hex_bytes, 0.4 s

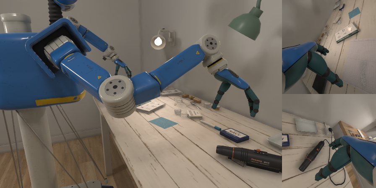R 299 226 627, -4 100 2, 88 4 -46, 96, tips 15 -12 123, 21 105 124, 4 106 125. L -152 252 1510, 0 100 0, -94 0 34, 96, tips 15 12 123, 21 -106 124, 4 -106 125. Camera 1189, -1 25 97, 100 4 0

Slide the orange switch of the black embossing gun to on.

7AF6D9763800800800000800800800800800800800800800801800800800800800000800800800800800800800800800
